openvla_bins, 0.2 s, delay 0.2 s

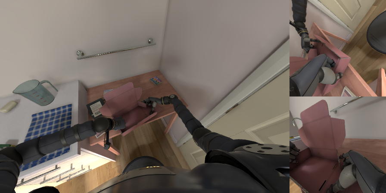R 8 89 772, -65 72 23, -66 -69 30, 71, tips 15 -12 123, 16 105 124, 7 43 75, -10 41 66, -21 39 60. L -184 213 663, -38 38 84, -90 8 -44, 0, tips 18 -42 124, 16 -61 124, 6 -46 62, -11 -43 56, -22 -42 51. Base. Head -10 52. Camera 691, 0 -62 -79

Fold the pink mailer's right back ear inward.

119 132 125 129 121 128 187 128 128 128 127 127 128 128 128 128 128 128 128 128 128 128 128 128 128 128 128 128 0 128 128 128 128 128 128 128 128 128 128 128 128 128 128 128 128 128 128 128 128
